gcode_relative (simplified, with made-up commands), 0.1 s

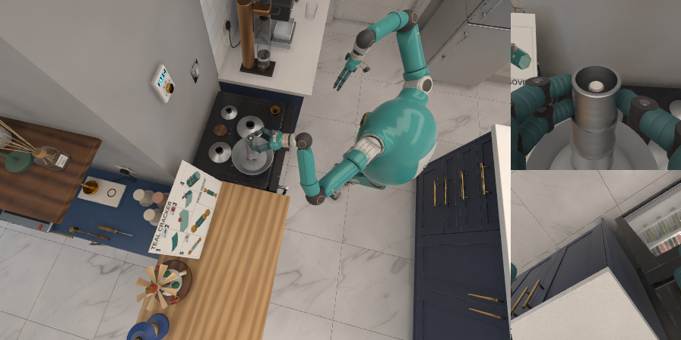R 372 6 1153, 0 0 -100, 0 100 0, 126, tips 0 -75 146, 12 74 147, -12 74 147. L 469 601 1189, 81 49 -32, 52 -85 -1, 30, tips 0 24 145, 12 -24 146, -12 -23 146. Base. Camera 114 916 2135, 24 -22 -95, -72 -69 -3

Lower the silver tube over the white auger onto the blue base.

T2 G91 G1 X0.0 Y0.0 Z0.0 A0.0 B0.0 C0.0 S15.8
